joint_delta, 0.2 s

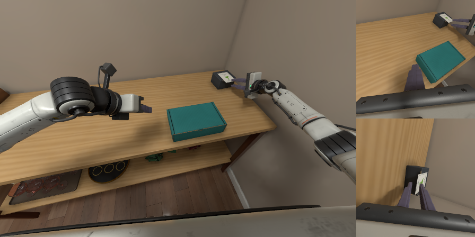R joints 51 41 -41 52 -95 26 -123, 771 -401 83, 87 21 -44, 43 10 90, 24. L joints 61 48 -60 128 -127 73 62, 492 91 161, 55 -38 -74, -28 -92 27, 0. Torso joints 393. Base. Head -4 50. Camera 147 -6 508, 64 -5 -77, -7 -100 0

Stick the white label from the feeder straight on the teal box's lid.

R527467499447505502470500 B500500500
